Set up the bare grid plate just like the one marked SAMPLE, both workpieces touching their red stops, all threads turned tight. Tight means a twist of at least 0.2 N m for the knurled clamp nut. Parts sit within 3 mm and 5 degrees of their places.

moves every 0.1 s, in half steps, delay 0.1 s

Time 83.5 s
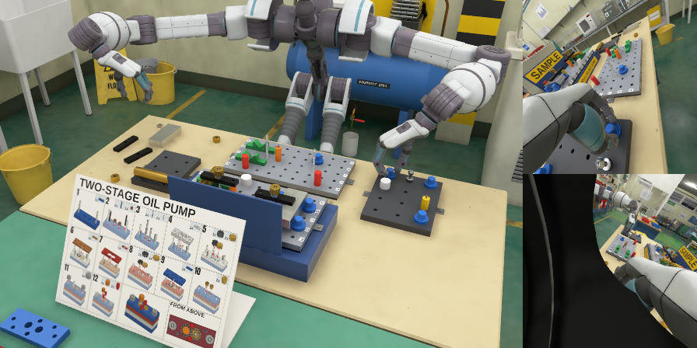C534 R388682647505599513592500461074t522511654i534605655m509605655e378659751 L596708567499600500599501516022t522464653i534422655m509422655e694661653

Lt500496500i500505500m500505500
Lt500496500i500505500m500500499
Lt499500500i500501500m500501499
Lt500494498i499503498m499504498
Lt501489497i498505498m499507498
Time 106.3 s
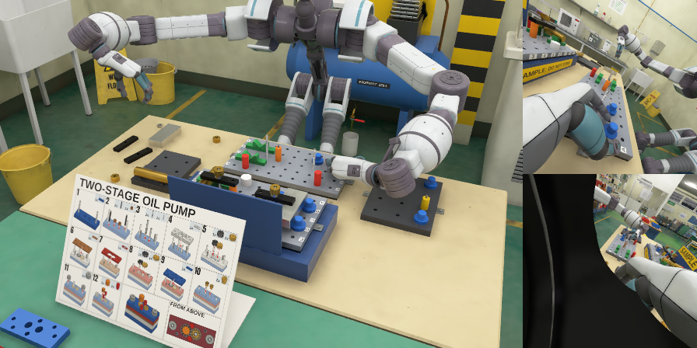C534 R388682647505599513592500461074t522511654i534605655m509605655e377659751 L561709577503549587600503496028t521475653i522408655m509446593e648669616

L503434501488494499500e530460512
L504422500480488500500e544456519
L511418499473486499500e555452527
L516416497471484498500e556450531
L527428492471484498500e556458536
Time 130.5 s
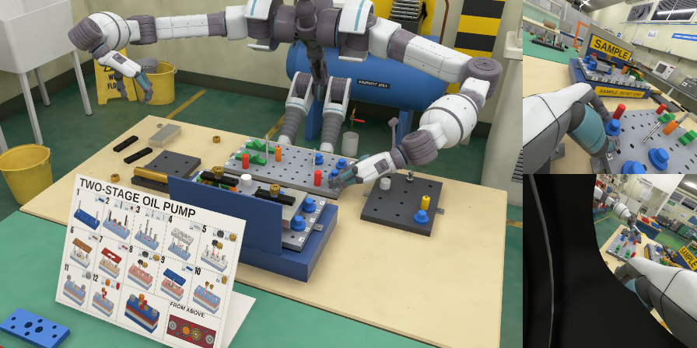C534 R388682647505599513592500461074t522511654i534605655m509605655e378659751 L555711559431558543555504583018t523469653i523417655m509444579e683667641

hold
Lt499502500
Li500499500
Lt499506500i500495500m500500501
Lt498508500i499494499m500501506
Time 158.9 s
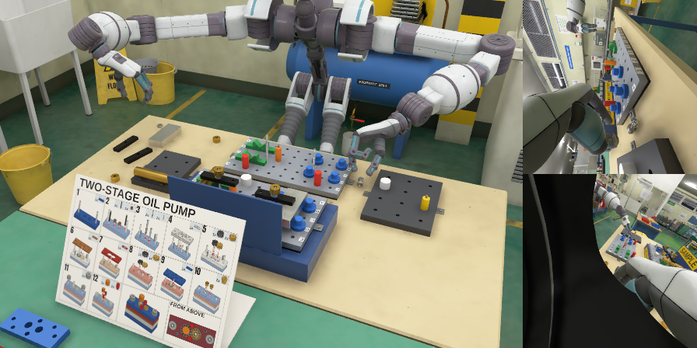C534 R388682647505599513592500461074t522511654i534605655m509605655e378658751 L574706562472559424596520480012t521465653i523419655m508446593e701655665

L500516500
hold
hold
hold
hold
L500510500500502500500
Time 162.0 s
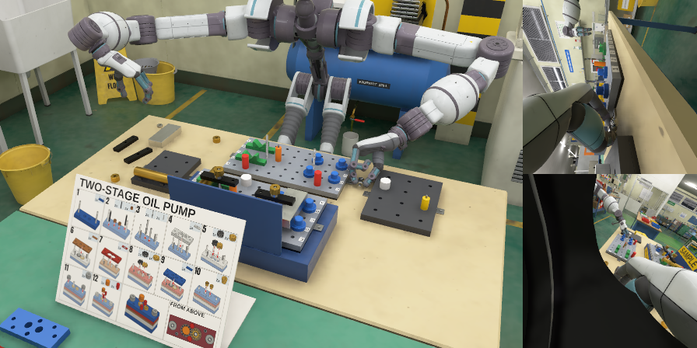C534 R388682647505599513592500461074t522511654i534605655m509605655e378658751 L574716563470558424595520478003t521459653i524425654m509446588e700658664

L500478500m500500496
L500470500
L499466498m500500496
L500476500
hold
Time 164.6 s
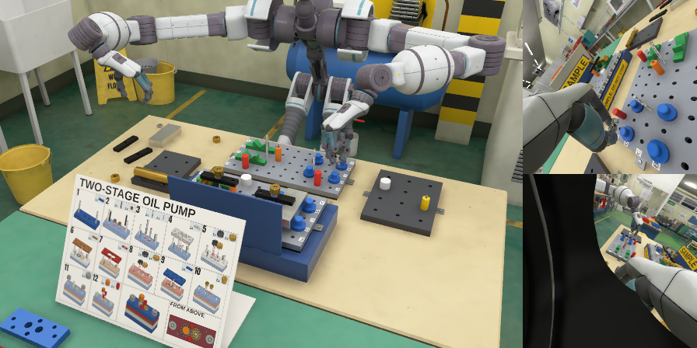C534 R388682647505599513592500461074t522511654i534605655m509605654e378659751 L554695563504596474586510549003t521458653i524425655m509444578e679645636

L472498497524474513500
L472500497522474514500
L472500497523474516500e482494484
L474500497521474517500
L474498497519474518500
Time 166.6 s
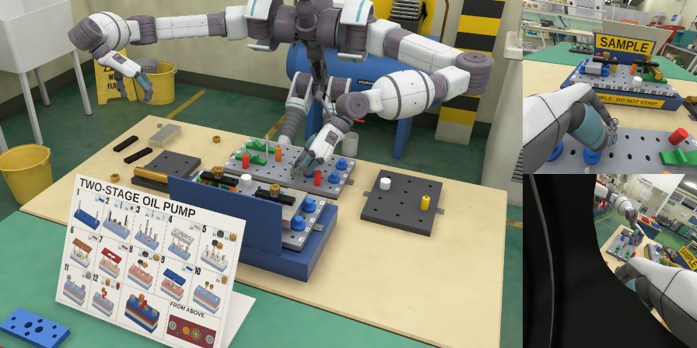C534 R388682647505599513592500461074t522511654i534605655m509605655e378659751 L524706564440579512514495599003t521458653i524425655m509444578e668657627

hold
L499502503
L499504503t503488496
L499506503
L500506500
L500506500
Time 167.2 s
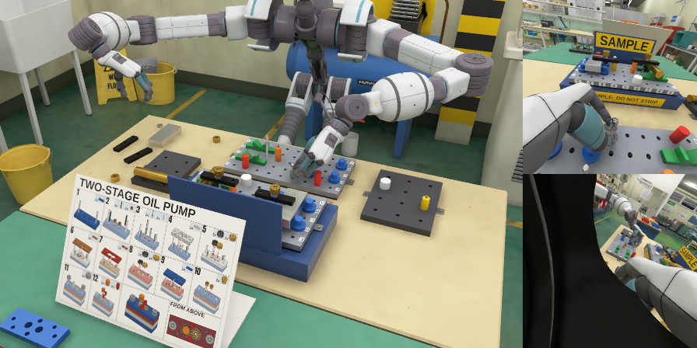C534 R388682647505599513592500461074t522511654i534605655m509605654e377659751 L524708564439579511514496599003t522458653i524425655m509444578e668658627

L500506500e500496500
L501508502e500496500
L500508500
L500508500
L500506500t501489497
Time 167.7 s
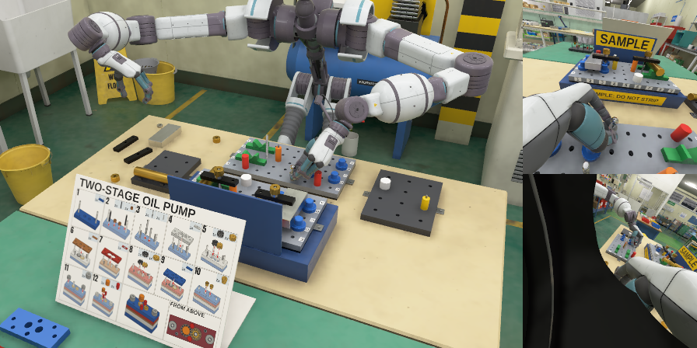C534 R388682647505599513592500461074t522511654i534605655m509605655e378659751 L524710564439579511514496599003t523458652i524424655m509444578e668658627

hold
hold
L500502500t500494498i501506498
Lt500499500i499500500
Lt500501500i500499500
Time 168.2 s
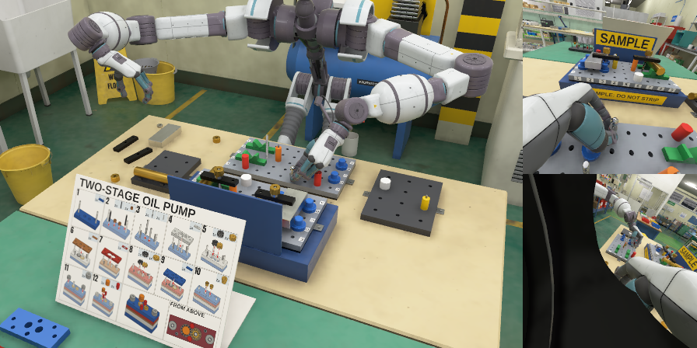C534 R388682647505599513592500461074t522511654i534605655m509605655e378659751 L524711564439579511514496599004t522458653i524425655m509444578e668658627

Li500499500
Lt501500500i500499500
Lt501500500i500498500
Lt500503499i499495500
Li499494500
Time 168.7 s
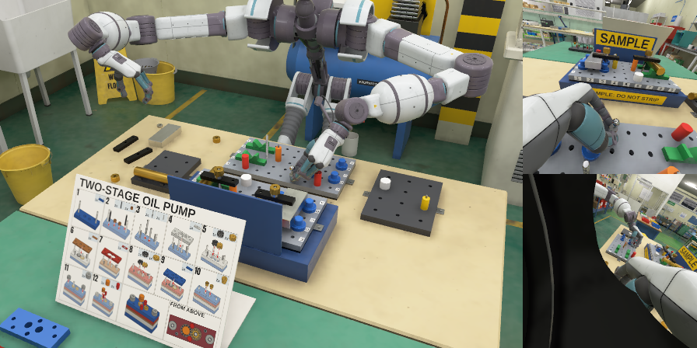C534 R388682647505599513592500461074t522511654i534605655m509605655e378659751 L524711564439579511514496599006t522461653i524424655m509444578e668658627

Lt500502500
Li499495500
Li499496501
Lt500499500
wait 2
L500494500
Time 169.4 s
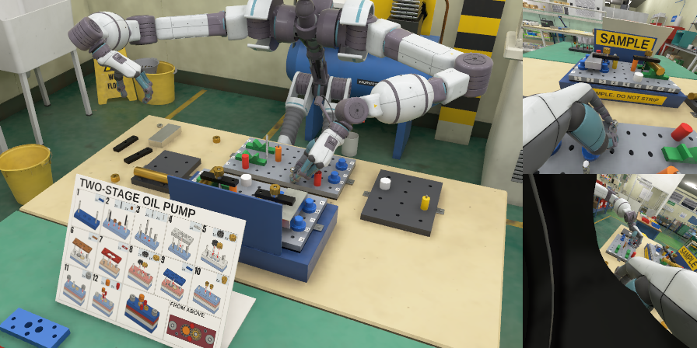C534 R388682647505599513592500461074t522511654i534605655m509605655e378659751 L524711564439579511514496599011t522463653i523419655m509444578e668658627

L500484500
L499470498i500499500m500501502
L500458500t499501500i500502499m500501507
L500448500t499502501m500501510
L502442499501500497500i500502500m500502506e503470501
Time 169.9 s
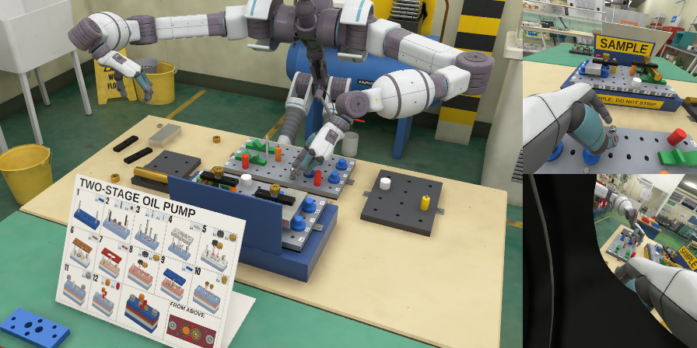C534 R388682647505599513592500461074t522511654i534605655m509605655e378659751 L524704564439579511514496599011t522463653i523418655m509446583e669657627

L518426492498500486500m500500506e496456497
L536410483494502474500m500499504e497442499
L557418476493504466500m500498504
L566430471493504466500m500499503
L548466480496502478500
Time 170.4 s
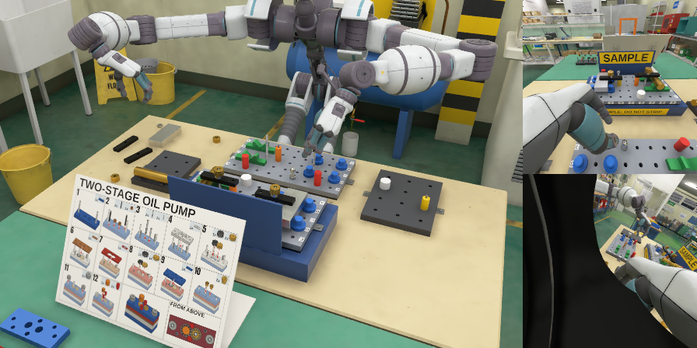C534 R388682647505599513592500461074t522511654i534605655m509605655e378658751 L533685560455589508515498599012t521464654i523419655m509445592e669646628

L518488492499502489500
hold
L499500498
hold
Lt500505501i500493502m499500505
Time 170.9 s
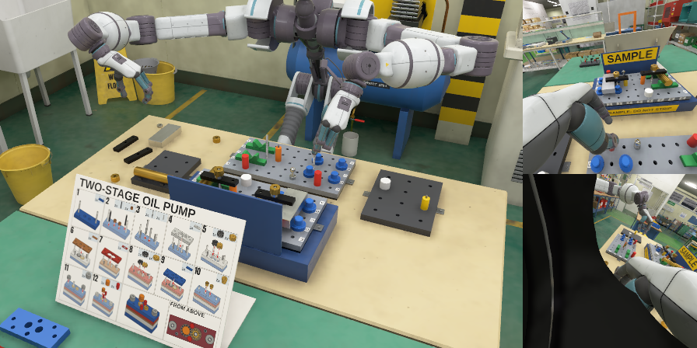C534 R388682647505599513592500461074t522511654i534605655m509605655e378658751 L538682558462592508515498599012t521464654i523419655m509445593e669643628

Lt499520503i502477503m498494527
Lt500534501i506465501m498467551
Lt501537498i506467498m500439552
Lt501531496i504477496m502432531
Li506486497m502463509
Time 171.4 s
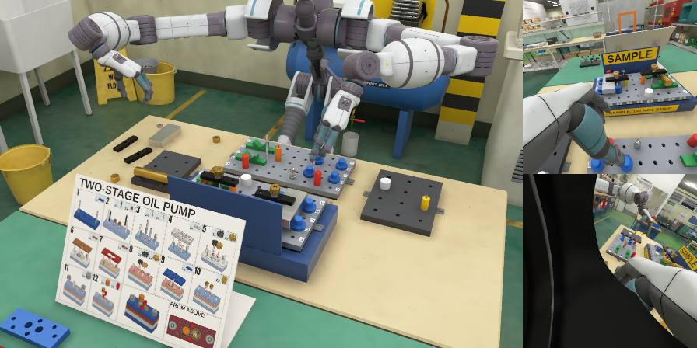C534 R388682647505599513592500461074t522511654i534605655m509605655e378658751 L538682558462592508515498599090t522501655i528381656m507401652e669643628

Lm501481500
hold
hold
Lm500498500
L504494498t500491502i500506501m500504500
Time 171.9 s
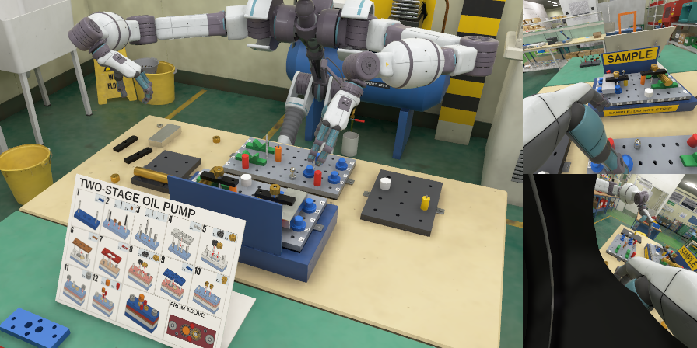C534 R388682647505599513592500461074t522511654i534605655m509605655e378658751 L538682558462592508515498599119t522514652i534370654m509370655e669643628

L513484494499500498500t500487502i500509501m500508500
L524478491t500485501i500511500m500511500
L533480487498500496500t500488500i500510500m500511500
L543486482499500494500t499490500i500510500m500510500
L550490479499500494500t499490500i500510500m500510500e518494516
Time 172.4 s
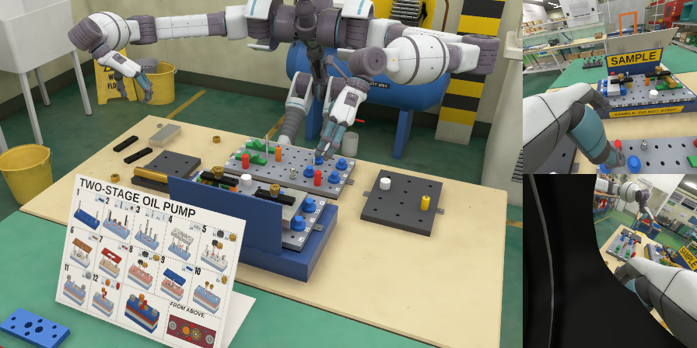C534 R388682647505599513592500461074t522511654i534605655m509605654e378658751 L544678556464593507515499599092t522496653i534385655m509383655e671642630

L557494476499500494500t500489500i500510500m500511500e522494518
L565496474498502492500t500489500i500510500m500511500e525498519
L571500472498502490500t500490500i500511500m500511500e523502520
L570500470497502488500t500491500i500511500m500511500e518502520
L570500470497500488500t500492500i500511500m500511500e517500517
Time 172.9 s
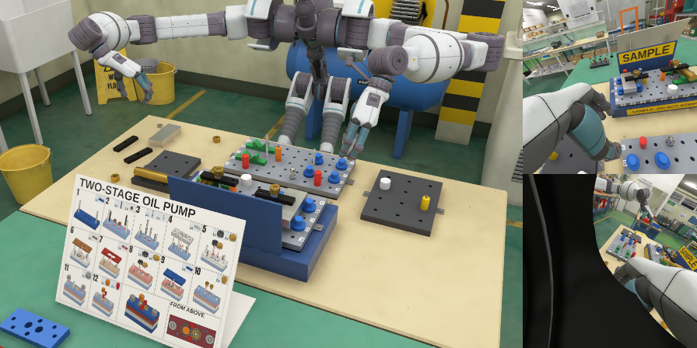C534 R388682647505599513592500461074t522511654i534605655m509605655e378658751 L560677549471595506516499599059t521480653i534402655m509400655e676642634

L571500472499500487500t500492500i500511500m500511500e517500517
L571498472499500487500t500492500i500505500m500505500e516502515
L571498472497502488500t500497500i500505500m500505500e514498516
L571500472497502488500t500497500m500504500
L571502472497500488500t500498499i500503499m500503499
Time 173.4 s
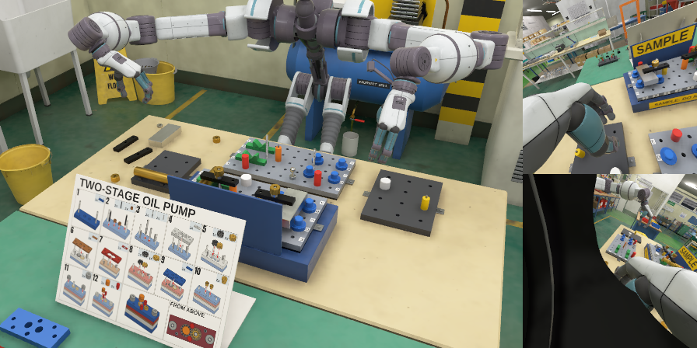C534 R388682647505599513592500461074t522511654i534605655m509605655e377659751 L579677541481598504518500598037t521470653i534414655m509413655e681642639

L571506472499500487500t500499500i500501500m500501500
L570510470499502487500
L568512471497502488500i500499500
L567516473497500488500
L565522474498500490500e510504513
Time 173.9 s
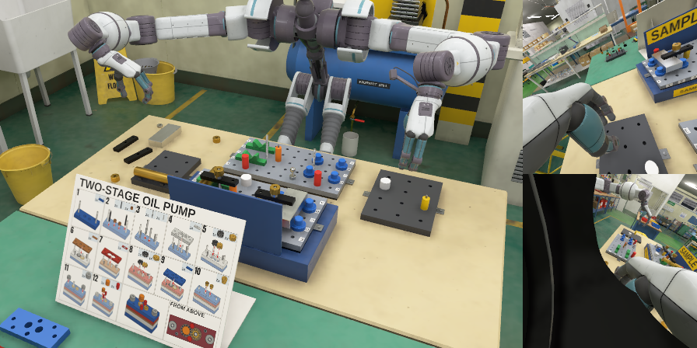C534 R388682647505599513592500461074t522511654i534605655m509605655e378659751 L597679533491600502518500598034t521469653i534416654m509414655e684643642

L559532475498502490500t500499500e511504510
L550540479497502493500e511506508
L535546486497500495500
L522546490497500495500
L513546494
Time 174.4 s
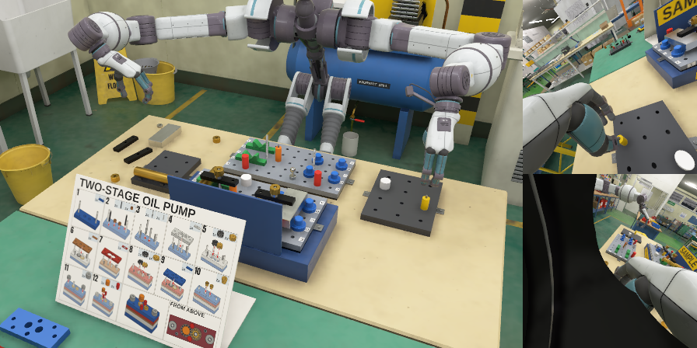C534 R388682647505599513592500461074t522511654i534605655m509605655e378659751 L610689527498600500519500598033t521469653i534415654m509415655e686645644

L508544498
L503540501
L500528500
L500512500
hold
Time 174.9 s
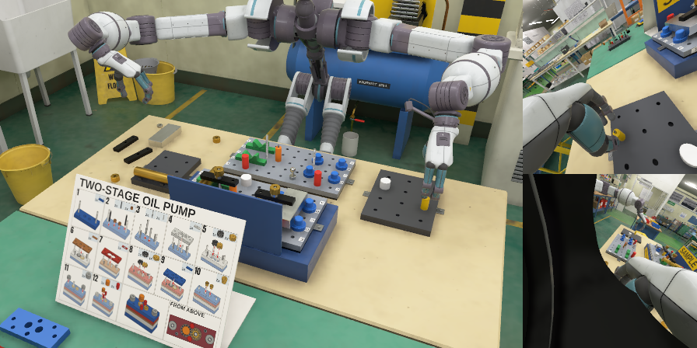C534 R388682647505599513592500461074t522511654i534605655m509605655e378659751 L612698527499600499519501598033t521469653i534415654m509415655e687648645

L498500501
hold
L500508500
L500520500502500499500
L498528501
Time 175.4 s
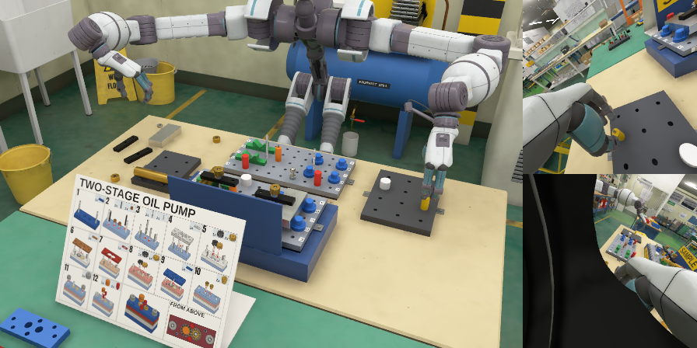C534 R388682647505599513592500461074t522511654i534605655m509605655e378659751 L612700527499600499519501598033t521469653i534415654m509415655e687648645

L497528499
L500526500
L501524502
L501518502e499496498
hold
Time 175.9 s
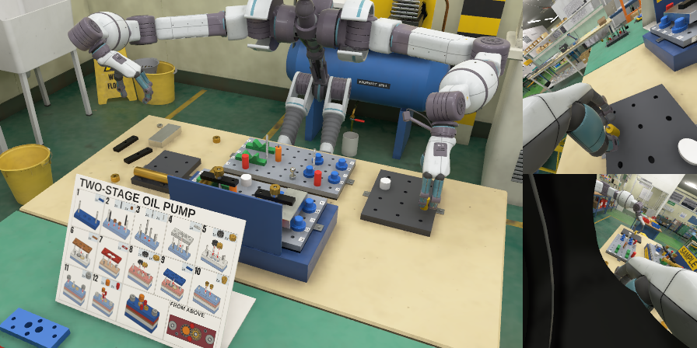C534 R388682647505599513592500461074t522511654i534605655m509605655e378659751 L612707527499600500519500598033t521469653i534415654m509415655e687650645

hold
hold
Lt500496500i500502500m500504500
Lt500495500i500504500m500505500
Lt500495500m500505500
Lt500495500i500504500m500505500
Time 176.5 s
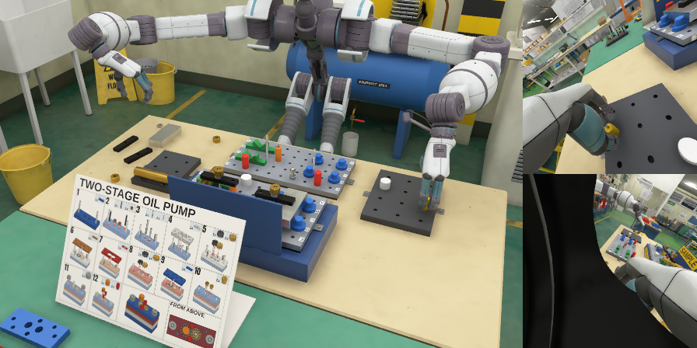C534 R388682647505599513592500461074t522511654i534605655m509605655e378659751 L612707527499600500519500598028t521466653i534417654m509418655e687649645

Lt500495500i500504500m500505500
Lt500495500i500504500m500505500
Lt500495500i500504500m501505500
Lt500500499i500504500m501505500
Li500504500m500501499
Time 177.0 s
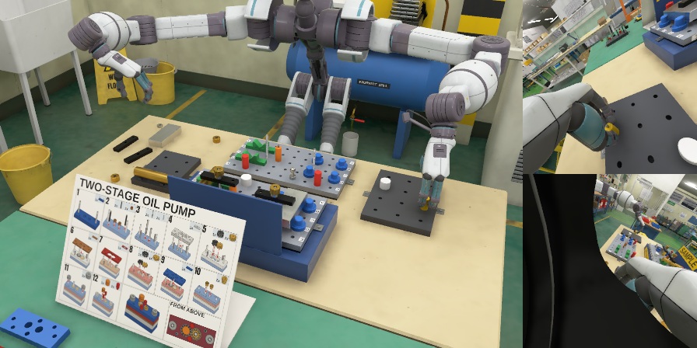C534 R388682647505599513592500461074t522511654i534605655m509605655e378659751 L612707527499600500519500598014t522459654i534423654m509425655e687649645

Li500504500m500500499
Li500505500
Lt500497500i500501500m500502500
L500500500t501492499i499502499m499505499
Lt501488497i499503498m499506498
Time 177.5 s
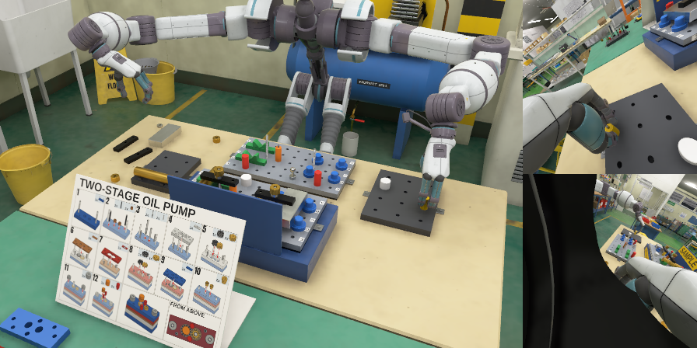C534 R388682647505599513592500461074t522511654i534605655m509605655e378659751 L612707527499600500519500598013t521461653i534428655m509426654e687649645

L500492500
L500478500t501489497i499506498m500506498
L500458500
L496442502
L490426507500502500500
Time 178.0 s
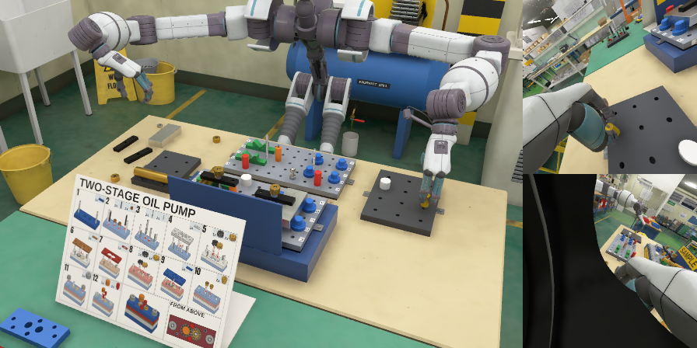C534 R388682647505599513592500461074t522511654i534605655m509605655e378659751 L612703527499600500519500598010t522458653i534427654m509428654e687649645

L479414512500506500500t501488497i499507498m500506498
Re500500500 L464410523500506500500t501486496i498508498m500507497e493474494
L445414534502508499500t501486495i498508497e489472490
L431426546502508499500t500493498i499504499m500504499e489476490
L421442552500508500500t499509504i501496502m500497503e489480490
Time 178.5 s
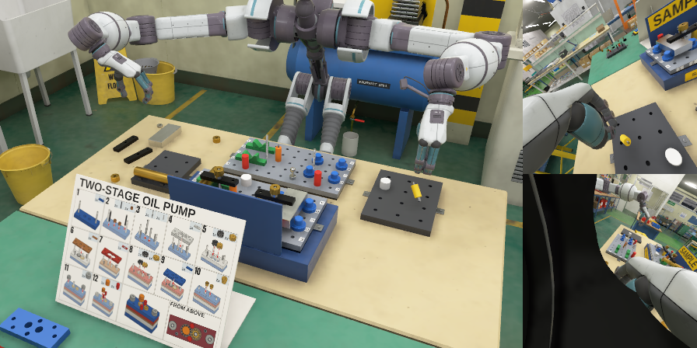C534 R388682647505599513592500461074t522511654i534605655m509605655e378659751 L604681532499600500524500597000t522447650i532433653m509435652e686643644

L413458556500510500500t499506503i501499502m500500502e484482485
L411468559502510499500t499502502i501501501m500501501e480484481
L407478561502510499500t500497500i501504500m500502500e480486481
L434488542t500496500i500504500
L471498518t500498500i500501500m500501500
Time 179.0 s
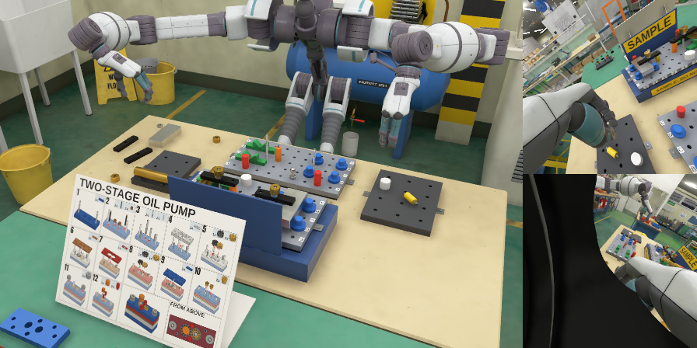C534 R388682647505599513592500461074t522511654i534605655m509605655e377659751 L582670547500600500532500595000t521451653i534433655m509435654e682639640

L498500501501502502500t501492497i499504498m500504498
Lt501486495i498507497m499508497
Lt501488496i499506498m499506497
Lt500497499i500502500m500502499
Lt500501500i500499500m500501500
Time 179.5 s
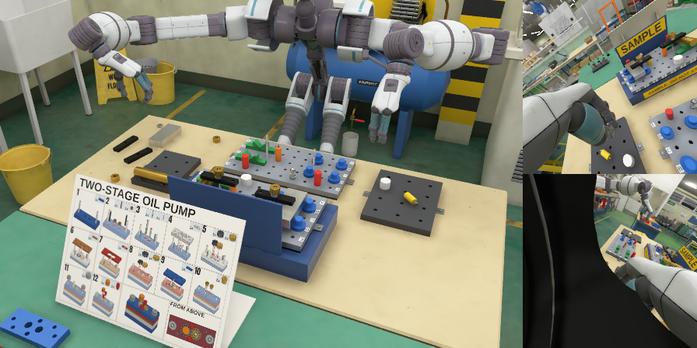C534 R389682647505599513592500461074t522511654i534605655m509605655e378659750 L579670549499600500533500594000t521448652i533436654m509437654e681639639

L500500500t500507502i500490503m500503497
Lt499524505i498471505m498513482
Lt499538504i493453503m498515461
Lt501547499i491452497m500506449
Lt502538496i493468495m501497463
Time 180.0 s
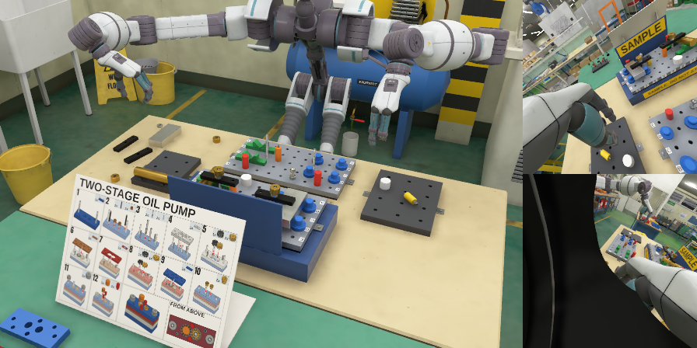C534 R388682647505599513592500461074t522511654i534605655m509605655e377659751 L579670549499600500533500594022t521471657i532406659m507450633e681639639

Lt501526496i494481495m502495483
Lt500514497m501498496
Lt499507498m500498497
hold
L505500497499502498500t499496501i499503501m500499498
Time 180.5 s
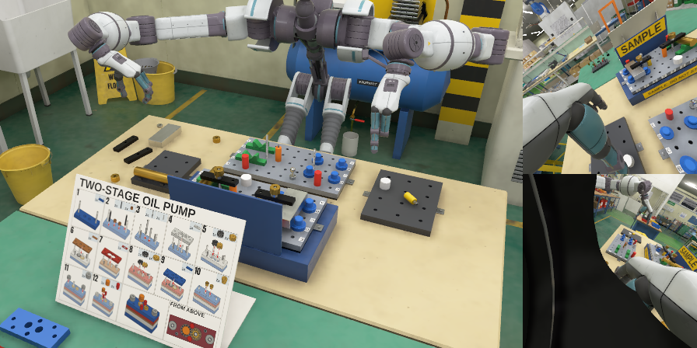C534 R388682647505599513592500461074t522511654i534605655m509605655e377659751 L579670549499600500533500594083t522512652i522372653m509447595e681639639

L515500493497506495500t500491501i499507501
L522500490496508491500t500489501i500509501
L525500488497510488500t500489500i500509500
L527500487496512486500t500490500i500505499
L527500487493514485500t500489500i500503498
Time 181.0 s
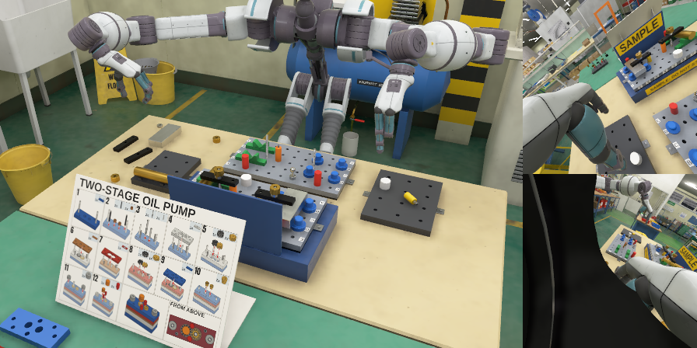C534 R388682647505599513592500461074t522511654i534605655m509605655e377659751 L582670548504600498538501593068t522503653i522384657m508446593e682639640

L528502489493516485500t500489500i500504499
L528502489493516485500t500489500i500507499
L528502489493516485500t500489500i500510500
L525502488491516485500t500490500i500511500
L522506490491516485500t500491500i500511500
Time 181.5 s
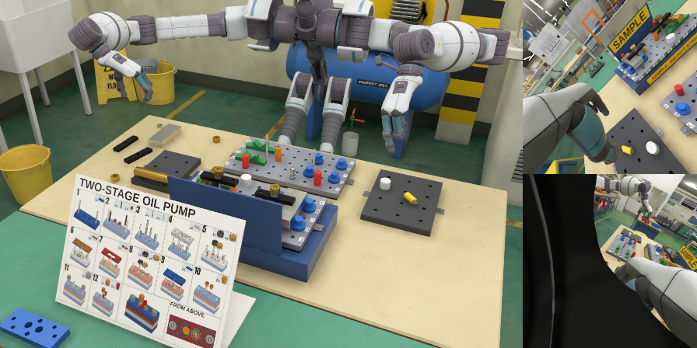C534 R388682647505599513592500461074t522511654i534605655m509605655e378659751 L591670544517598490551500586044t522485653i522395655m508446593e683640642

L521510493491514486500t500492500i500510500
L519514493491514486500t500492500i501510500
L519516493490516487500t500491500i501511500
L515518495490516487500t500501500i500502500e514504516
L514520496490516487500t500495499i500507499m500500498e514504516
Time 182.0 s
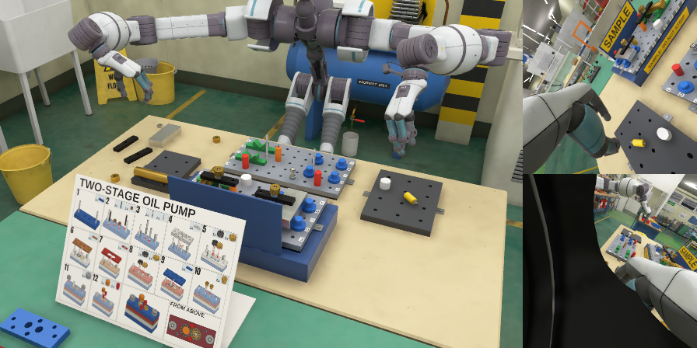C534 R388682647505599513592500461074t522511654i534605655m509605655e377659751 L596672541526594479561500579025t521473653i522410655m509446593e686642644

L512522497488516488500t500499500i500502500m500499500e514506516
L512526497488516488500t500496500i501504500m500500501
L511526499488516488500t500498500i500502500m500500501
L509528500488516488500t500491498i501509498m500500497
L506526499488514488500t499500500i500499500m500500499
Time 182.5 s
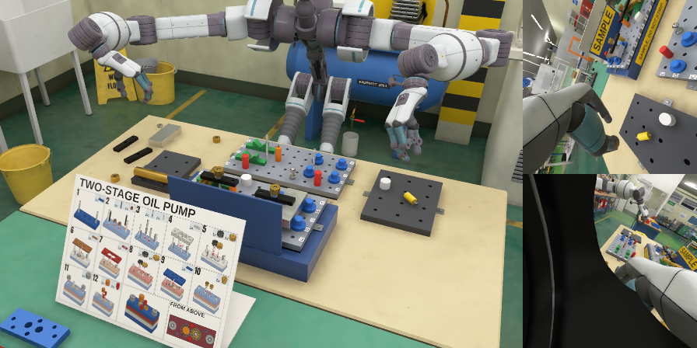C534 R388682647505599513592500461074t522511654i534605655m509605655e377659751 L600679539533587464573500568016t522468653i523417655m509446593e689643648

L504528500488514488500t500496499i500504499m500500499
L505530502487516491500t500503501i499496501m500500502
L507530501487516491500t500498500i500502500m500500501
L507530501487516491500t500503501i500497501m500500501
L504532500487516491500
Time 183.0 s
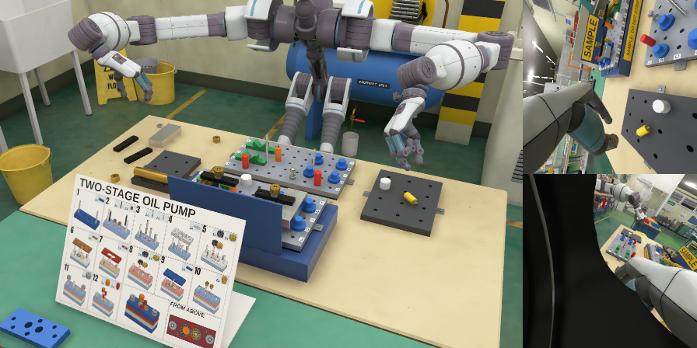C534 R388682647505599513592500461074t522511654i534605655m509605655e377659751 L602685539535579449582500557012t521465653i523419654m509446592e693647652

L504536503485516492500
L504538503485516492500t500501500
L504538503486516493500
L503538501486516493500
L503538501489514494500
